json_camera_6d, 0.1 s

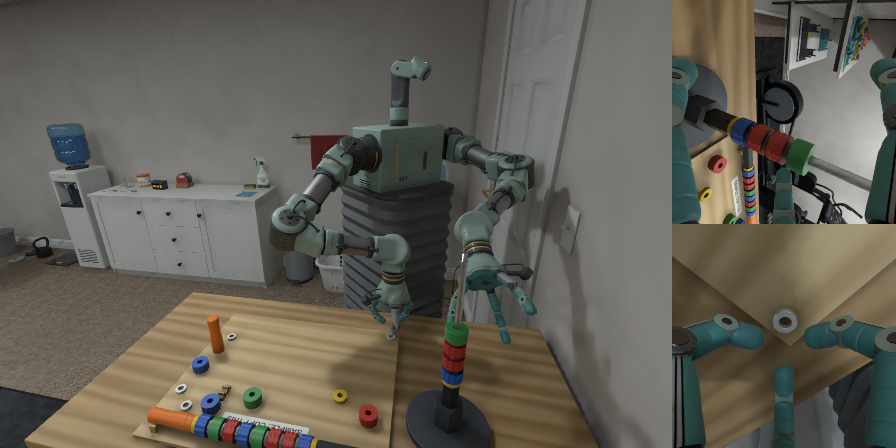R 159 289 961, 4 94 35, 0 -35 94, 37, tips 0 -26 132, 23 13 133, -23 13 133. L 311 195 663, -8 78 -63, 42 -54 -72, 142, tips 0 82 147, 71 -41 147, -71 -41 147. Base. Camera 671, -4 -93 -35
{"right": {"position": [0.159, 0.289, 0.961], "rotation": [-0.999, 0.034, 0.014, 0.001, -0.353, 0.936], "gripper": 0.037, "thumb": [0.000, -0.026, 0.132], "index": [0.023, 0.013, 0.133], "middle": [-0.023, 0.013, 0.133]}, "left": {"position": [0.311, 0.195, 0.663], "rotation": [0.903, 0.319, 0.287, 0.423, -0.544, -0.725], "gripper": 0.142, "thumb": [0.000, 0.082, 0.147], "index": [0.071, -0.041, 0.147], "middle": [-0.071, -0.041, 0.147]}, "base": [0.000, 0.000, 0.000]}

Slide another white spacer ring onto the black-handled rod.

{"right": {"position": [0.159, 0.305, 0.968], "rotation": [-0.999, 0.033, 0.013, 0.001, -0.353, 0.936], "gripper": 0.037, "thumb": [0.000, -0.027, 0.132], "index": [0.023, 0.013, 0.133], "middle": [-0.023, 0.013, 0.133]}, "left": {"position": [0.312, 0.195, 0.662], "rotation": [0.903, 0.320, 0.287, 0.423, -0.544, -0.725], "gripper": 0.142, "thumb": [0.000, 0.082, 0.147], "index": [0.071, -0.041, 0.147], "middle": [-0.071, -0.041, 0.147]}, "base": [0.000, 0.000, 0.000]}
